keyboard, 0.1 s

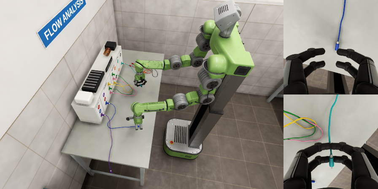R -13 1155 1057, 2 100 0, 94 -2 34, 0, tips 19 -5 130, 18 5 130, -18 12 128, -18 -10 128. L -27 1209 649, 1 100 -1, -14 1 99, 26, tips 18 21 130, 18 -21 131, -18 -22 130, -18 21 131. Base. Camera 1284, 0 78 63, 100 0 0

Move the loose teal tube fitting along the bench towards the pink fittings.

R> a2 f25 s7 L> a1 f1 w7
